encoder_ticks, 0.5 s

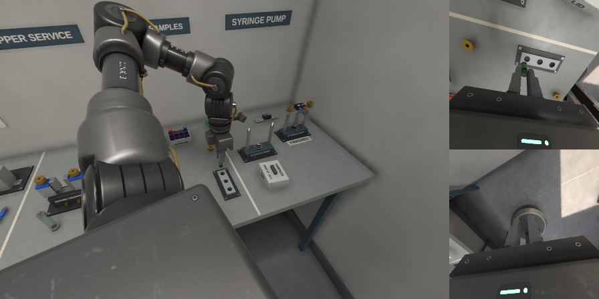R joints 127 33 -119 114 -71 25 9, 485 -247 232, 0 0 -100, -36 -93 0, 16. L joints -22 109 3 123 -64 4 118, 338 524 95, 0 0 -100, -17 -99 0, 13. Torso joints 691. Base. Head 60 42. Camera 93 72 594, 37 64 -67, 87 -50 0
3498,2418,691,3341,1246,2335,2148,16,1799,3287,2082,3446,1321,2097,3394,13,691,0,0,2048,2730,2527

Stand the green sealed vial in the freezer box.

3499,2418,691,3341,1245,2336,2148,16,2101,3315,1763,3269,1313,2215,3132,10,690,0,0,2048,2729,2526
